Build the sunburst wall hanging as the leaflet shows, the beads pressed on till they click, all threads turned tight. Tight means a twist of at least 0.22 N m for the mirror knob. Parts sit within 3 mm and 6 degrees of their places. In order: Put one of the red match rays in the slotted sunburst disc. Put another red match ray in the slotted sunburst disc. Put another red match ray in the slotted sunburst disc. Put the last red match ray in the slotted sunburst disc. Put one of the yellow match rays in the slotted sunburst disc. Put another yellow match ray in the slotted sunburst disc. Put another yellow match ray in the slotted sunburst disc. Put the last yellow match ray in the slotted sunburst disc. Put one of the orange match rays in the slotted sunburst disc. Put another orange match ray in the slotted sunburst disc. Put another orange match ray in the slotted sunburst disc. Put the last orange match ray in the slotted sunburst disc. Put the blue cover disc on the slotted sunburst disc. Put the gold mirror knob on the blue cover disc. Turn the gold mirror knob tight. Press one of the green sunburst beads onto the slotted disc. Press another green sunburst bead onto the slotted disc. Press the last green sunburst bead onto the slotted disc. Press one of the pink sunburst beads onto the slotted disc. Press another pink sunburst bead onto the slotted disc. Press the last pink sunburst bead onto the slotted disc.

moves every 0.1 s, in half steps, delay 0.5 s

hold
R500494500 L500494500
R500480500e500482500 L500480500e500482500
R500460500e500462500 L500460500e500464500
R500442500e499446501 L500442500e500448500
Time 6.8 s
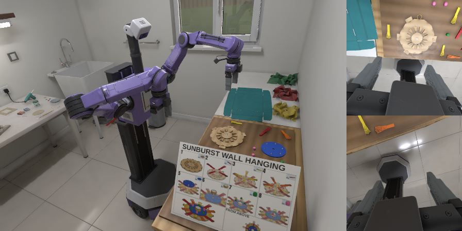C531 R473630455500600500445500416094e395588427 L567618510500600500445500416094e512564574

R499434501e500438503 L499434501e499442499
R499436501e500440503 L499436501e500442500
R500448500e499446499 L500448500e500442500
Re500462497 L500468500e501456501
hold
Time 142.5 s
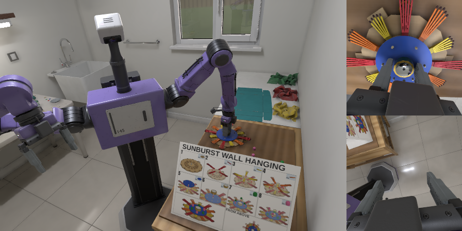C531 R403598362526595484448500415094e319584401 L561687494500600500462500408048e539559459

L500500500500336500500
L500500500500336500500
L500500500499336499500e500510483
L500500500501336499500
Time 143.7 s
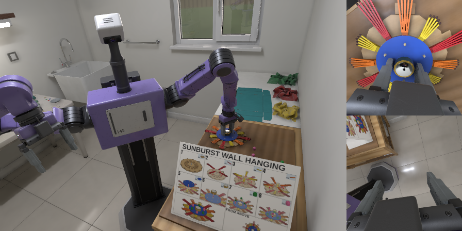C531 R403598362526595484448500415094e319584401 L561687494500600500580500560048e540564449

L500500500500426500460
L500500500500458500460
L500500500500480500490
L500500500500492500490
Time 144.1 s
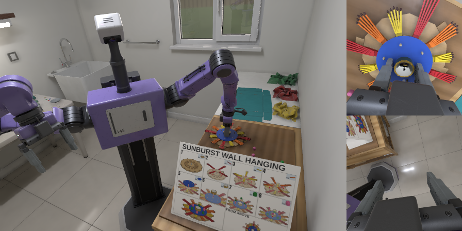C531 R403598362526595484448500415094e319584401 L561687494500600500508500600048e540565448

L500500500500498500490
hold
hold
hold
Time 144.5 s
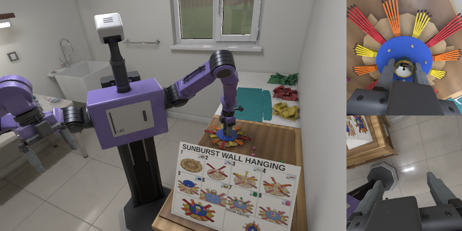C531 R403598362526595484448500415094e319584401 L561687494500600500476500597041e540565448

hold
L500500500500524500500e500504497
L500500500500552500500
L500500500500592500500
L500500500500626500500e501498504
L500500500499648501500
L500500500499658501500e501498504
L500500500500662500500
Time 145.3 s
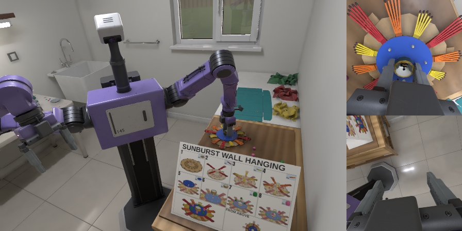C531 R403598362526595484448500415094e319584401 L561687494500600500476500597041e540565448

L499500501500664500500e500496508
L499500501500664500500
L500500503500666500500
L501500501501666501500e500494511
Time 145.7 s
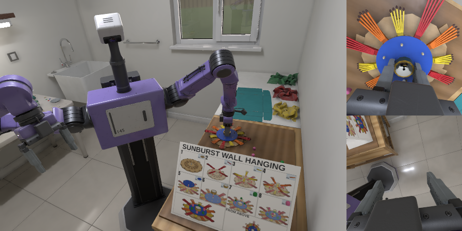C531 R403598362526595484448500415094e319584401 L561687494500600500532500595041e540565448

L501500501501666501500
L501500501501664501500e500494511
L500500500501664501500
L500500500501664501500e500494517
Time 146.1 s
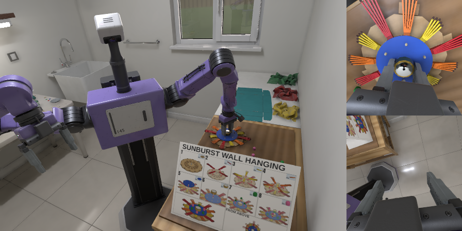C531 R403598362526595484448500415094e319584401 L561687494500600500596500527041e540564450

L501500501501664501500
L501500501501666501500e500490520
L501500501501660501500
L501500501501634501500
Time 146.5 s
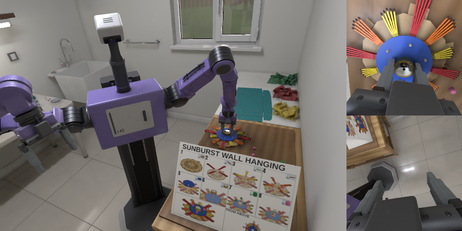C531 R403598362526595484448500415094e319584401 L561687494500600500583500444041e540562453

L500500500501600501500
L500500500500574500500e499496510
L500500500500562500500
L500500500500558500500
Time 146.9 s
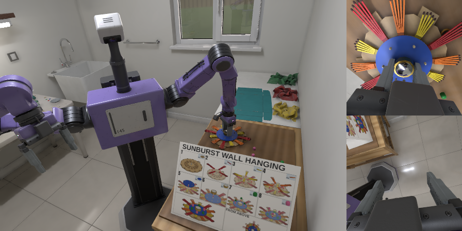C531 R403598362526595484448500415094e319584401 L561687494500600500510500401041e540560457

L500500500501562499500
L500500500500586500500
L500500500500618500500
L500500500500644500500e494484542
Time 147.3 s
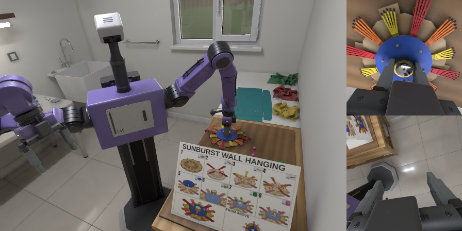C531 R403598362526595484448500415094e319584401 L561687494500600500460500408041e540559459

L500500500500652500500
L500500500500638500500
L500500500500612500500
L500500500500572500500
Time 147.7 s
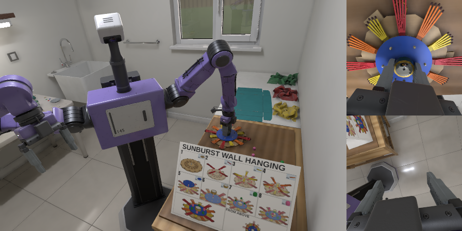C531 R403598362526595484448500415094e319584401 L561687494500600500426500432041e539557463

hold
L500500500500516500500
hold
hold
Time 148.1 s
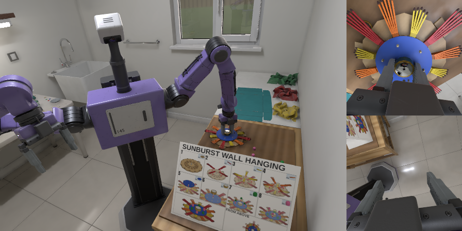C531 R403598362526595484448500415094e319584401 L561687494500600500400500494041e539556468

hold
L500500500500476500510
L500500500499448499507e504506479
L500500500499406499500
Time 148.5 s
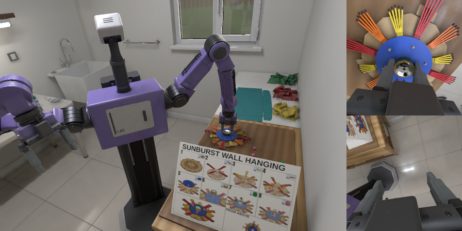C531 R403598362526595484448500415094e319584401 L561687494500600500403500525041e538555471

L500500500500374500500
L500500500500352500500
L500500500500342500500
L500500500500338500500e505520451
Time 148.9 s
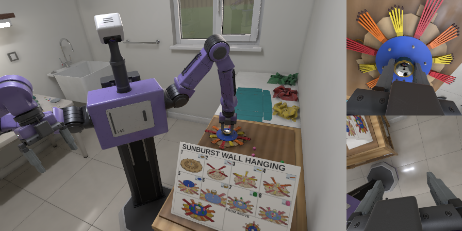C531 R403598362526595484448500415094e319584401 L561687495500600500402500521049e538555471

L500500500500338500500
L500500500500338500500
L500500500500336500500e503518463
L500500500500336500500
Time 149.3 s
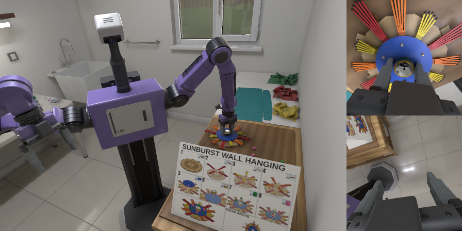C531 R403598362526595484448500415094e319584401 L561687495500600500414500449048e539557464

L500500500500336500500
L500500500500336500500e502514473
L500498500499336499500
L500498500500336500500
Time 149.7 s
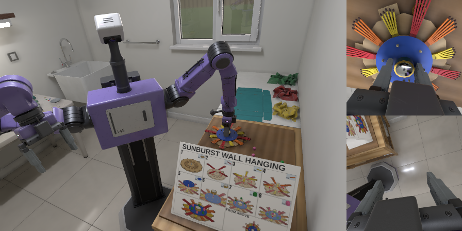C531 R403598362526595484448500415094e319584401 L561687495500600500472500404048e540559458

L500500500500336500500e502510482
L500500500500336500500
L500500500501336499500
L500500500500336500500e500508486
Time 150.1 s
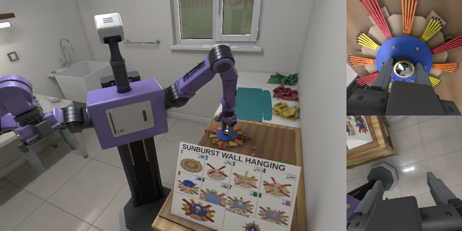C531 R403598362526595484448500415094e319584401 L561687494500600500556500417048e540562454

L500500500500336500500
L500500500500336500500
L500500500500336500500e500506492
L500500500500336500500
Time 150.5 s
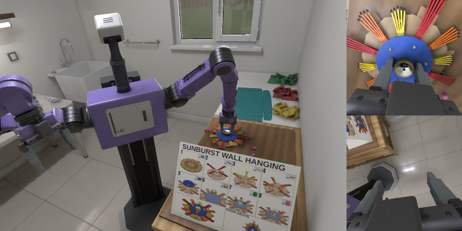C531 R403598362526595484448500415094e319584401 L561687494500600500600500500048e540564450

L500500500500340500500
L500500500501360499500e500504492
L500500500501386499460
L500500500500424500460
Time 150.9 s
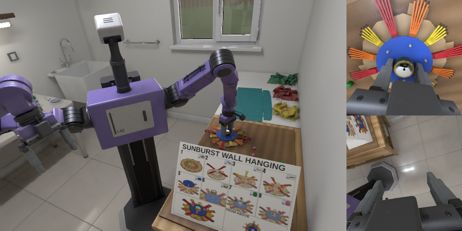C531 R403599362526595484448500415094e319584401 L561687494500600500573500569048e540565449

L500500500500456500460
hold
hold
hold
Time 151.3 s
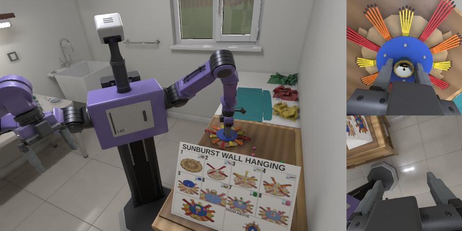C531 R403598362526595484448500415094e319584401 L561687494500600500493500600041e540565448

hold
hold
L500500500500524500500
L500500500500552500500
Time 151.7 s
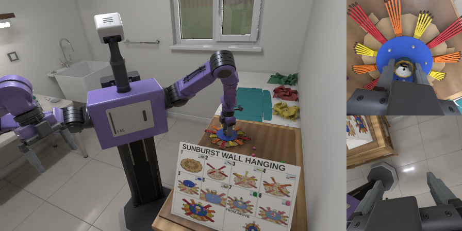C531 R403598362526595484448500415094e319584401 L561687494500600500474500597041e540565448

L500500500500594500500e500500500
L500500500500626500500
L500500500500648500500
L500500500500658500500e499498504
L500500500500662500500
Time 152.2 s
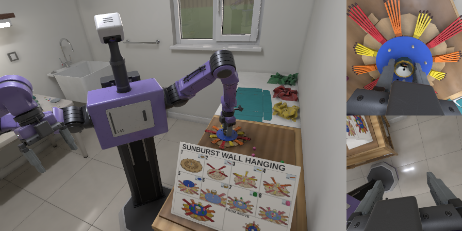C531 R403598362526595484448500415094e319584401 L561687494500600500483500598041e540565448

L500500500500664500500
L500500500500664500500e501496507
L500500500500664500500
L500500500500664500500
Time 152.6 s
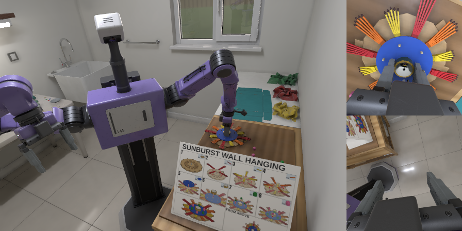C531 R403598362526595484448500415094e319584401 L561687494500600500550500586041e540565449

L500500500500664500500e500494511
L500500500500666500500
L500500500500666500500
L500500500500666500500e498490516
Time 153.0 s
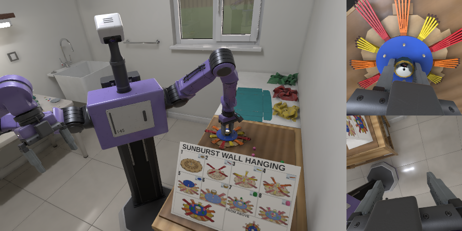C531 R403598362526595484448500415094e319584401 L561687494500600500598500517041e540564450

L500500500500660500500
L500500500500632500500
L500500500500600500500
L500500500500574500500
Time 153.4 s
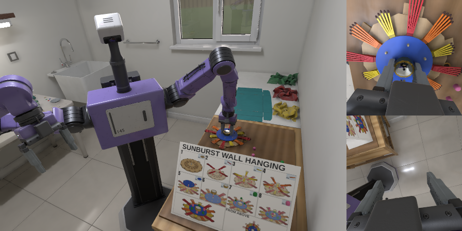C531 R403599362526595484448500415094e319584401 L561687494500600500577500436041e540563452

L500500500500562500500e500496506
L500500500500556500500
L500500500500560500500
L500500500500586500500
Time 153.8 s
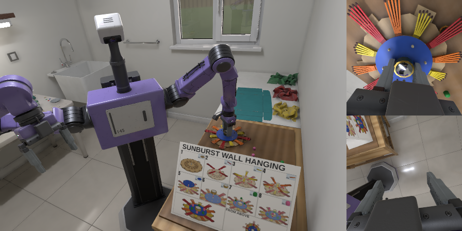C531 R403598362526595484448500415094e319584401 L561687494500600500512500401041e540561455

L500500500500614500500e498490521
L500500500500612500500
L500500500500594500500
L500500500500572500500
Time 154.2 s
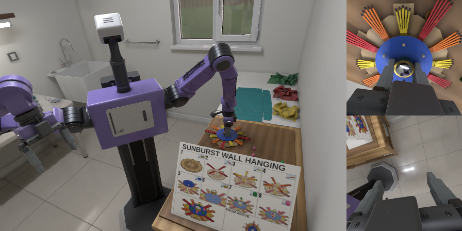C531 R403598362526595484448500415094e319584401 L561687494500600500480500402041e540561456

L500500500500560500500
L500500500500556500500
L500500500500560500500
L500500500500586500500e497492523
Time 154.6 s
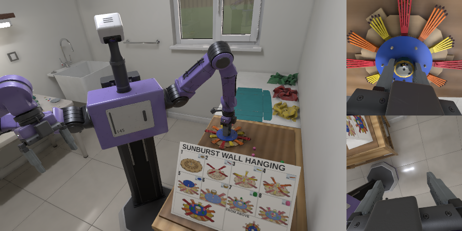C531 R403598362526595484448500415094e319584401 L561687494500600500432500427041e540559459

L500500500500612500500
L500500500500604500500
L500500500500578500500
L500500500500550500500
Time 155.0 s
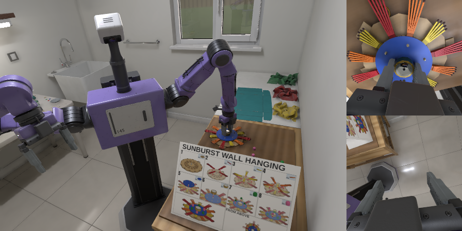C531 R403598362526595484448500415094e319584401 L561687494500600500412500452041e540558462

L500500500500534500500
L500500500500530500500
L500500500500526500500
L500500500500518500500
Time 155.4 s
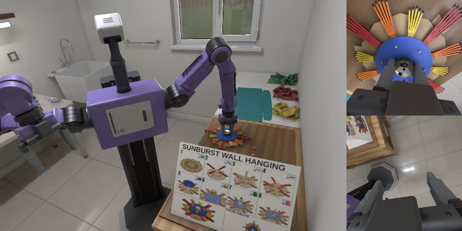C531 R403598362526595484448500415094e319584401 L561687494500600500400500502041e539556467

L500500500500510500500
hold
hold
hold
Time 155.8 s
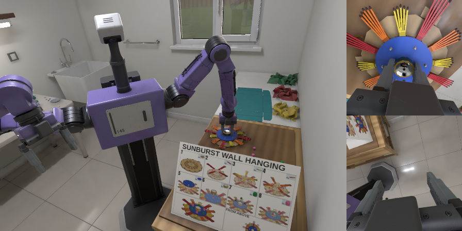C531 R403598362526595484448500415094e319584401 L561687494500600500402500520041e539555469

L500500500500476500510e503504486
L500500500500448500508
L500500500500408500500
L501500501500376500500e506516455
